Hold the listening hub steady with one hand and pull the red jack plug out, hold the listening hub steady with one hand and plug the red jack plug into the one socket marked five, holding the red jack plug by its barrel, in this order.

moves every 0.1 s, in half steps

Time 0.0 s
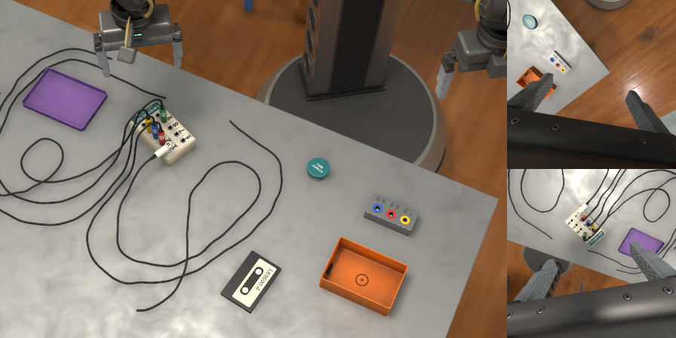C560 R450793469500600500402500481110e428706524 L587779452500600500598500520110e620687509

hold
R499504501499498499500 L496502501501498501500
R499510504496496499497e493504513 L487506504504494504500
R493522510490492496500e480520528 L473516510506488508500
R490534516487486493500e462542547 L456524516509480514500
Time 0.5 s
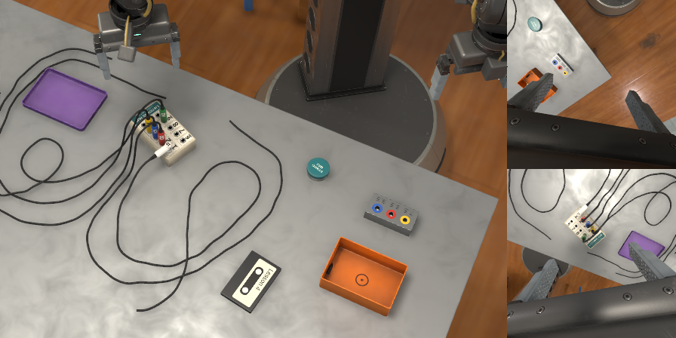C560 R449796470502600496403501477107e426707527 L583782453496600503597503525110e620688508

R487548521482480490500e448572561 L444532523513474518500
R486556523477476489495e452570574 L435534523516472521496
R487560524476474487500 L432538523517470523500
R486560526477476489497 L432538523517470523500
R486560528477476489500 L432538523516470524500
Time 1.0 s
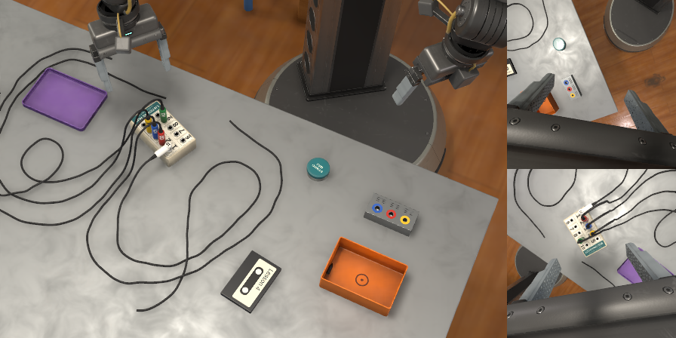C560 R445810476514597479410504457099e417720544 L567790459477596513586514549106e626698500

R485560530476476487500 L432538523516470524500
R485558530476474487500 L431538522516468524500
R485560530476474487496 L431536522517468523497
R485556527477476489500 L429536520519470524500
R486550526480480489500 L432538520516470524496
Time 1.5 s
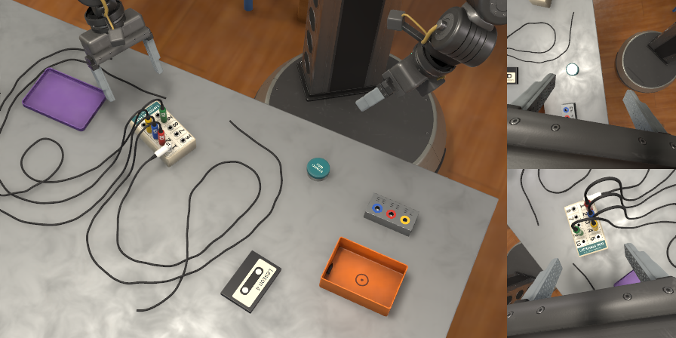C560 R442824482530589465421502438095e416723556 L550800465455588518567520572102e631713491

R489538520483484492500 L432540520516470524500
R493526516489488494500 L432540520516470524500
R497514509494494497500 L431542519516470524500
R499506504 L432546520516468524500
L432550520517468523500
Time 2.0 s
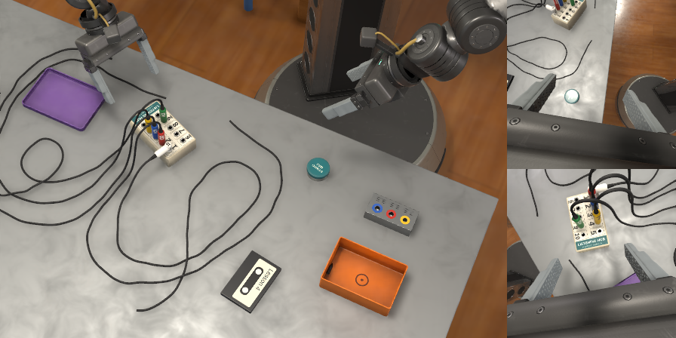C560 R441829485535585461426500433095e415725558 L533810470435575514541519589102e633733485

R500500500500500500500 L434550519517470523496
L432550517516470524500
L432552517516470524500
L435554517516468524500
L435556517514468523500
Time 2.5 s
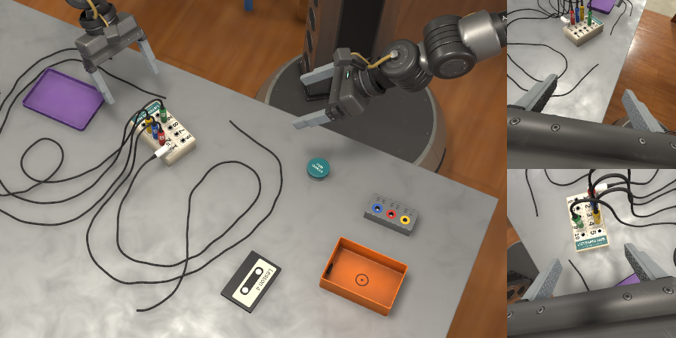C560 R440829485535585461426500433095e415725558 L517823474419559505513510599098e631757484

L438554517514470523500
L439552516514472520500
L452544512511478517500
L466530509509484511500
L484516504504490507500
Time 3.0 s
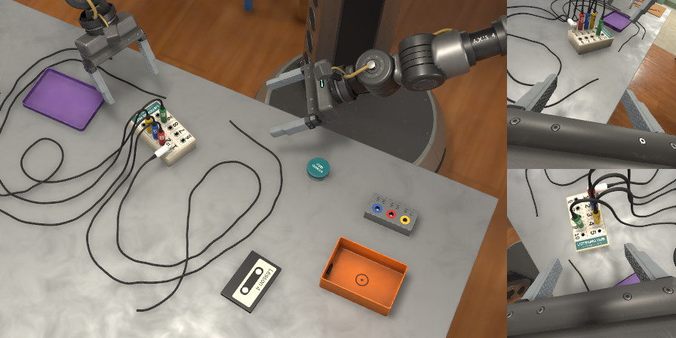C560 R440829485535585461426500433095e415725558 L505833477412548494493500600098e625778488

hold
hold
hold
hold
R504510496 L500500500
R510522493500500500497
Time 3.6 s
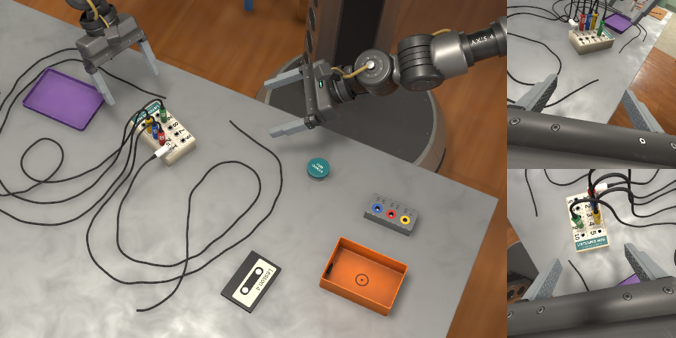C560 R441830485536585461426500433095e415725557 L505834477412547493492500600098e625780488

R517546483
R522562477
R524566473500500500495
R524560476500500500492
R518546481
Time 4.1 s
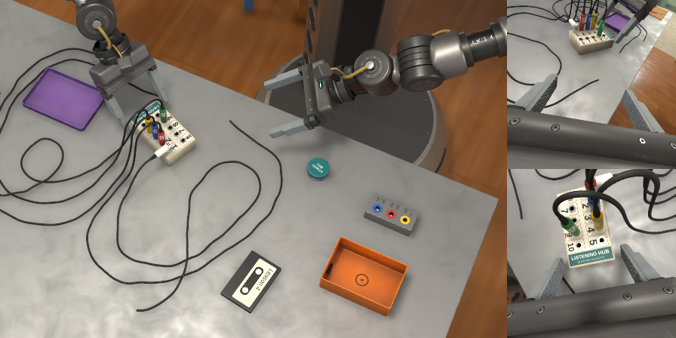C560 R445843479536585461426500433084e413736548 L505834477412547493492500600098e625780488

R514532489
R508516494
hold
hold
R500498500500500500466
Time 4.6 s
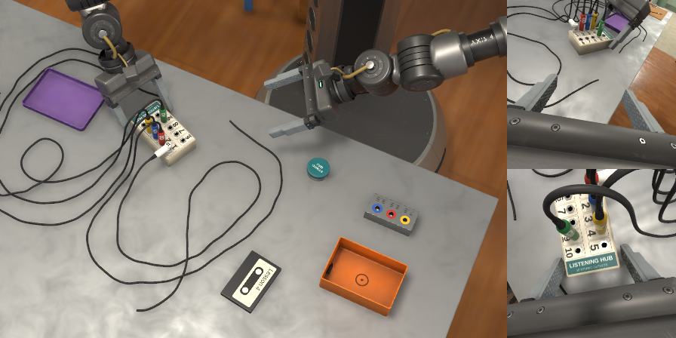C560 R447848478536585461426500433084e413740544 L505834477412547493492500600098e625780488

hold
hold
hold
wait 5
R506498500500496500500
R510498499500490500500
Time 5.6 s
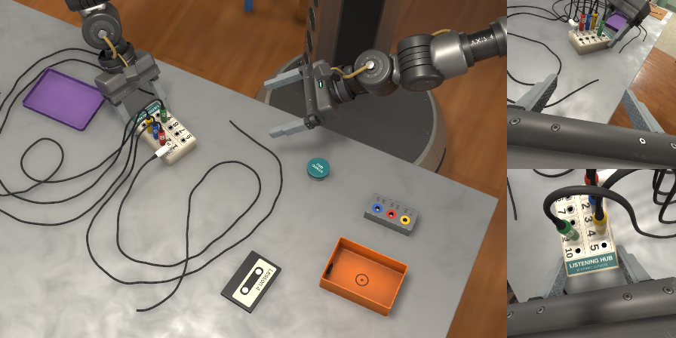C560 R448847478536585462427500432070e413740544 L505834477412547493492500600098e625780488

R520498497500482500500
R527500498500476500500
R534500497500470500500
R534500497500468500500
R534498497500468500500
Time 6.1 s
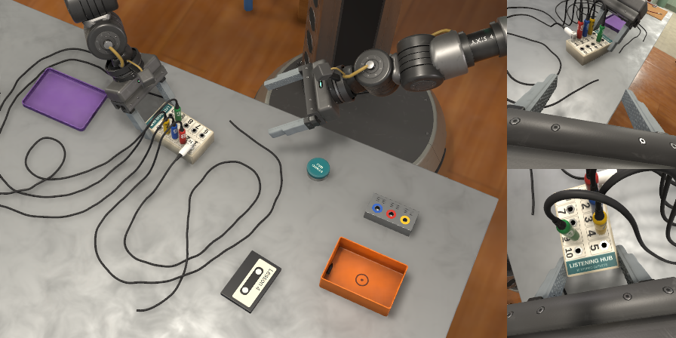C560 R455847477544585471444500417070e413742541 L505834477412547493492500600098e625780488

R533500498500470500500
R533500498500470500500
R533498498500470500500
R534498497500470500500
R531500497500470500500
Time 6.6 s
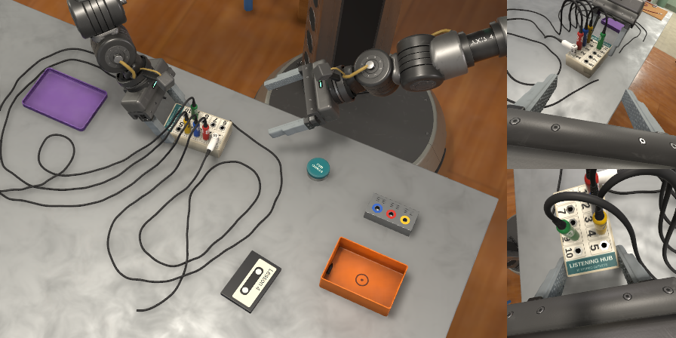C560 R462847476550585483467500406070e413747536 L505834477412547493492500600098e625780488

R531500497499468499500
R531500497500468500500
R534498497500470500500
R533498498500470500500
R530498498500470500500
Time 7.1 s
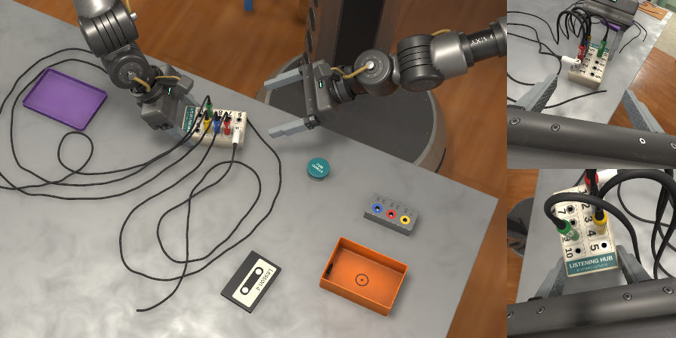C560 R470847475552585497493500400070e415753529 L505834477412547493492500600098e625780488

R530500498499472499500
R523500497499478499500
R516498498500484500500
hold
hold
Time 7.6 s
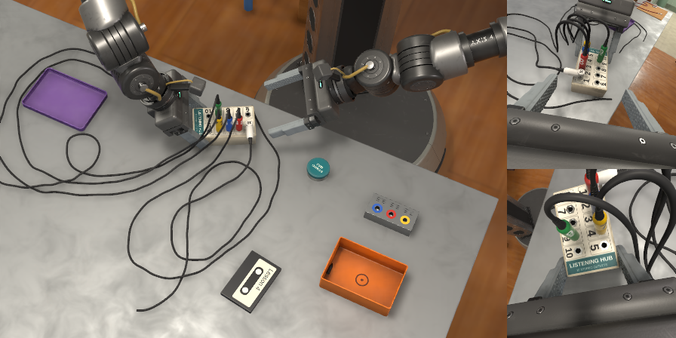C560 R474847475552585504507500400070e417758523 L505834477412547493492500600098e625780488

hold
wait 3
R501498501
hold
hold
L497508500500500500497
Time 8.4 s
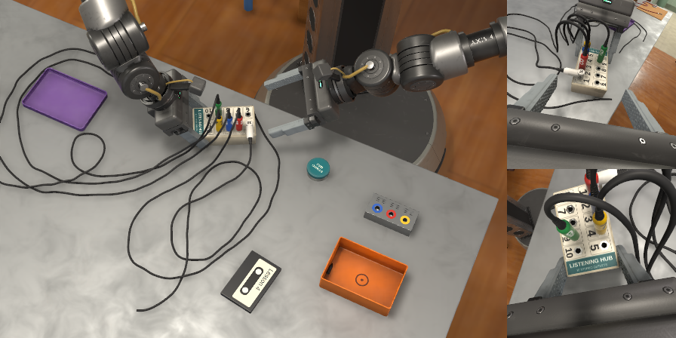C560 R474847475552585504507500400070e417758523 L505834477412547493492500600098e625780488

L490520501500500500495
L477538500
L465550499500500500494
L456548496
R500498500499500499518 L453538499500500500497
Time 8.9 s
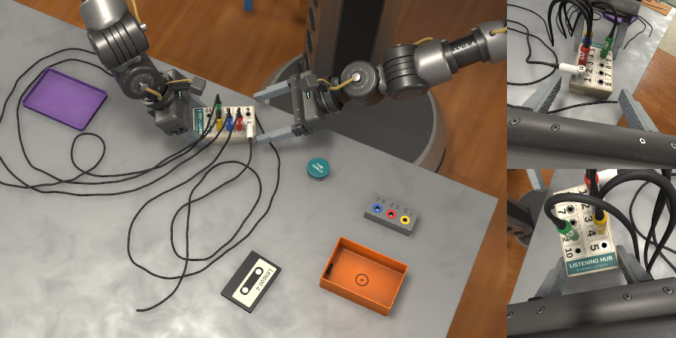C560 R474847475552585504507500400070e417758523 L498843477412547494493500600087e617786492

L460524497
L472516497
L487508499
hold
hold
L500500500500500500466
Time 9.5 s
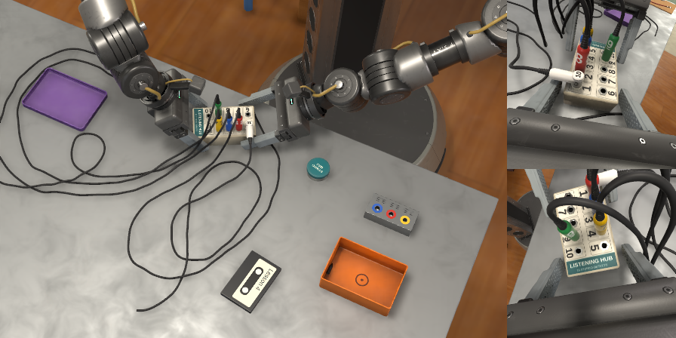C560 R474847475553585503507500400088e416758524 L492847476412547494493500600084e610789495

L500498500
hold
hold
hold
hold
R500498500
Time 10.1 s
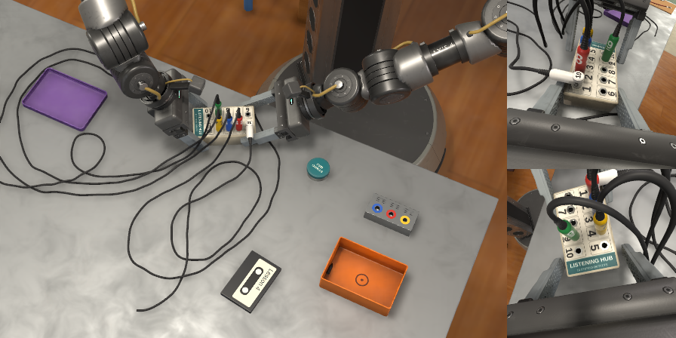C560 R474847475553585503507500400088e416758524 L492846476412547494493500600070e610789495

R497488500501500504500
R493472499499500510497
R487446499497498520500 L500504500
R484424496497498528486 L500506500
R493406493499500535500 L500508500
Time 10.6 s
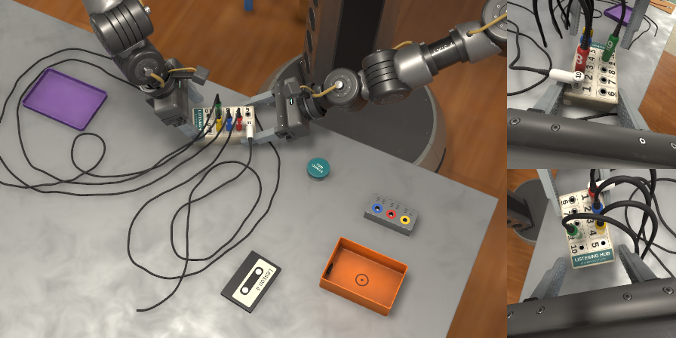C560 R472838475543590503508499400072e416755525 L492846476412547494493500600070e610789495

R504408490499500535481
R510432493497500528500
R508464494499500518500e511500466 L501508499
R508480497500500511500e510488473 Le501502501
R510482496500498508500e511478474 Le500500500
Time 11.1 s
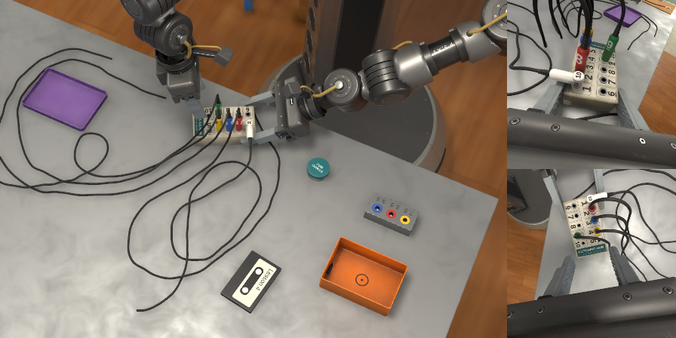C560 R473824474524597501507499400053e418754518 L492846476412547494493500600070e609789495

R507482496500498508500e508472477 Le500504500
R507482496500500508500e508472480
R506482497500500508500e508468480 L500508500e500502503
R507484499500500508500e511470480
R507482496500500508500e513472479
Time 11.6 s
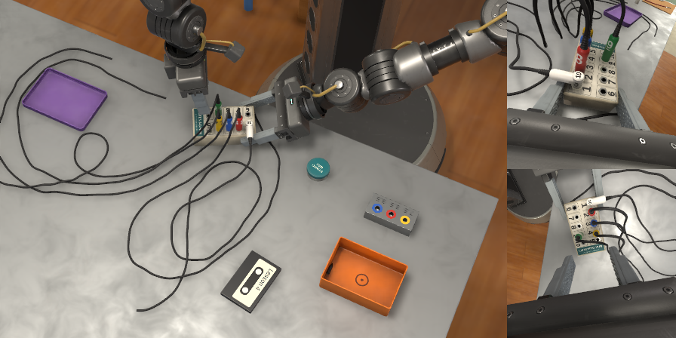C560 R475819473517599501508500400053e420747513 L492846476412547494493500600070e609788495

R521480496500500511480e522460463
R548478491499500518500e549436428
R564478490497500523474e570418409
R557484491499500518500e567428423
R532492496500500511500e544452456 L501508499
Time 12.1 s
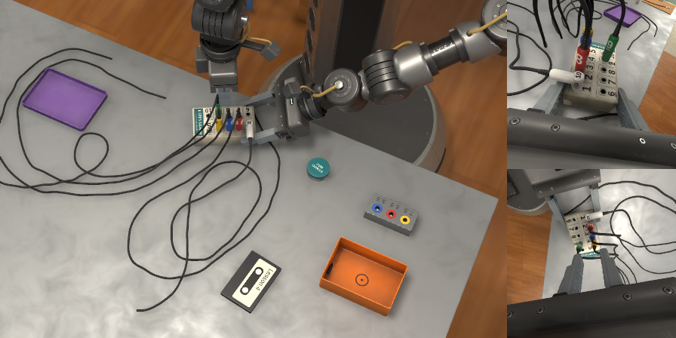C560 R486814471502600500508499400027e432732497 L492846476412546494493500600070e609789495

hold
R500500500
hold
L500508500
hold
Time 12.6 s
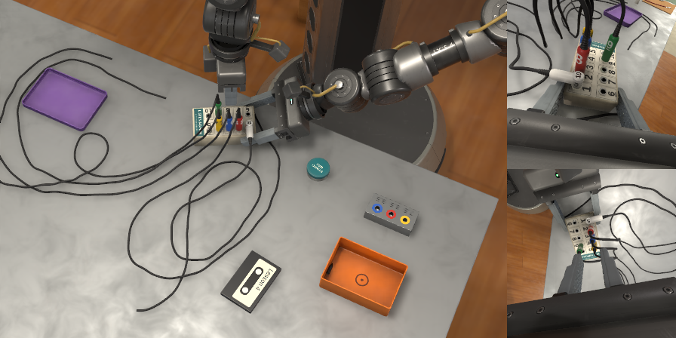C560 R487814471500600500508500400027e434729495 L492846476412547494493500600070e609788495

hold
R499502499
hold
R500502497
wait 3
R511506500
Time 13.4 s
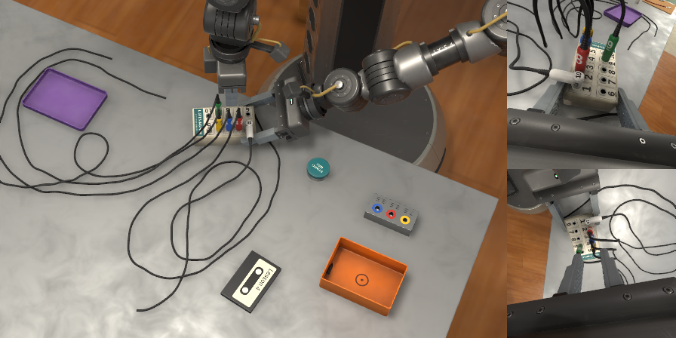C560 R487814471500600500508500400027e434730495 L492846476412547494493500600070e609788495

R525514503
R544532504
R550548504
R534564503
R508568500
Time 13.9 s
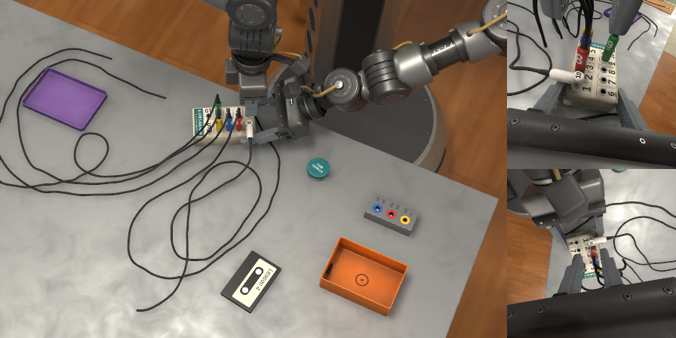C560 R496824471500600500508500400027e442732486 L492846476412547494493500600070e609789495

R484560499
R473546499
R476538499e487520510
R483536497
R491534497
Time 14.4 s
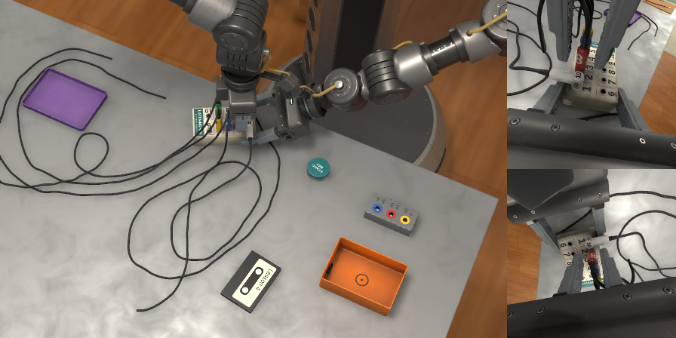C560 R492835471500600500508500400027e440739486 L492846476412547494493500600070e609788495

R496530499
R499520501
R500508500
hold
R499500499500502500474
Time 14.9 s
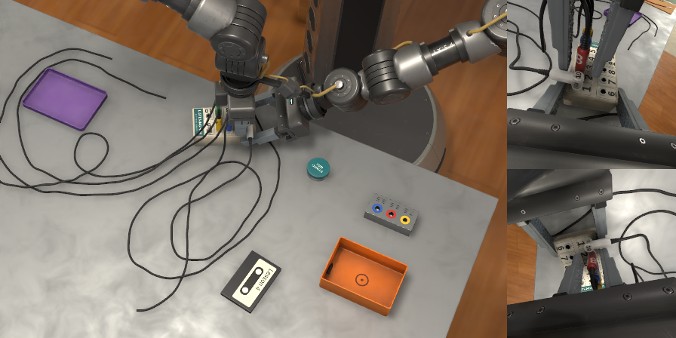C560 R491839471500600500508500400027e440742486 L492846476412547494493500600070e609789495

hold
R499500499500500500500
R500500500
hold
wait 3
R500490500
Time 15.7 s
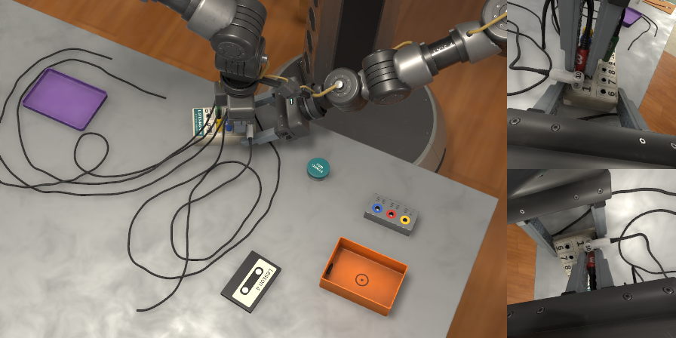C560 R491838471500600500507500400012e440742486 L492846476412547494493500600070e609789495

R500480500
R500468500
R501462499
R503458500 L503508500
R503458500
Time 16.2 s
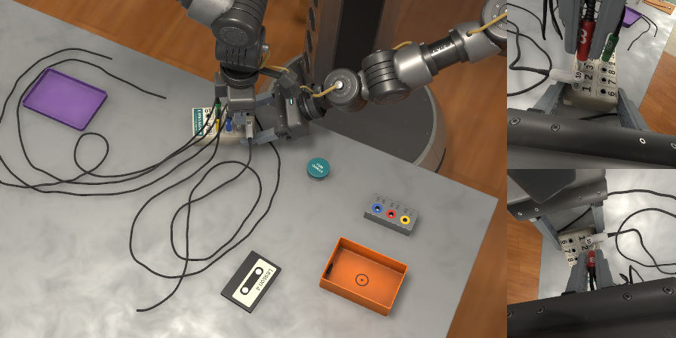C560 R491831471500600500508500400012e439738487 L492846476412546494493500600070e609789495

R500448500
R499432499e496458516
R499412499e497444520
R493402499e493432530
R463414503e473454550
